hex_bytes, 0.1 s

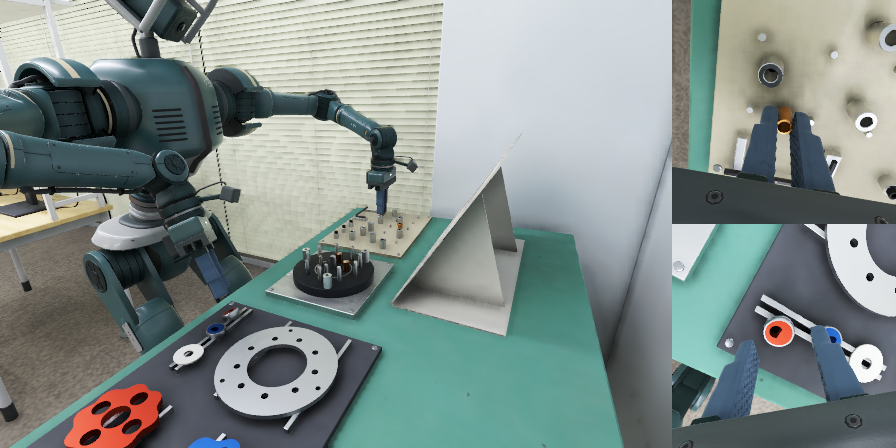R -204 303 527, 38 90 -21, 23 -31 -92, 42. L 126 339 1021, -1 100 1, -46 0 -89, 12. Base. Camera 363, -1 35 94, 100 3 0

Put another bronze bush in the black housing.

8008008008008008009E2806833743800800800FFF800800800
